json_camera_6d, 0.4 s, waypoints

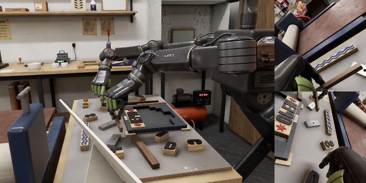R -155 36 1128, 2 97 26, -21 26 -94, 34, tips 15 13 124, 15 80 125, 6 44 74, -10 40 66, -21 39 60. L -75 85 822, -8 97 23, 95 1 31, 0, tips 14 -36 125, 16 -55 126, 6 -43 67, -9 -41 60, -21 -40 54. Base. Camera 386, -2 -97 -26
{"right": {"position": [-0.155, 0.036, 1.128], "rotation": [0.977, 0.041, -0.209, -0.212, 0.259, -0.942], "gripper": 0.034, "thumb": [0.015, 0.013, 0.124], "index": [0.015, 0.080, 0.125], "middle": [0.006, 0.044, 0.074], "ring": [-0.010, 0.040, 0.066], "little": [-0.021, 0.039, 0.060]}, "left": {"position": [-0.075, 0.085, 0.822], "rotation": [-0.297, -0.249, 0.922, 0.951, 0.005, 0.308], "gripper": 0.000, "thumb": [0.014, -0.036, 0.125], "index": [0.016, -0.055, 0.126], "middle": [0.006, -0.043, 0.067], "ring": [-0.009, -0.041, 0.060], "little": [-0.021, -0.040, 0.054]}, "base": [0.000, 0.000, 0.000]}

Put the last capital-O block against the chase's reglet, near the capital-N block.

{"right": {"position": [-0.156, 0.036, 1.128], "rotation": [0.977, 0.041, -0.209, -0.212, 0.258, -0.943], "gripper": 0.033, "thumb": [0.015, 0.014, 0.124], "index": [0.015, 0.080, 0.126], "middle": [0.006, 0.044, 0.073], "ring": [-0.010, 0.040, 0.066], "little": [-0.021, 0.039, 0.060]}, "left": {"position": [-0.005, 0.064, 0.909], "rotation": [-0.352, -0.238, 0.905, 0.934, -0.027, 0.356], "gripper": 0.000, "thumb": [0.016, -0.044, 0.122], "index": [0.017, -0.047, 0.123], "middle": [0.006, -0.043, 0.068], "ring": [-0.010, -0.041, 0.060], "little": [-0.021, -0.040, 0.054]}, "base": [0.000, 0.000, 0.000]}
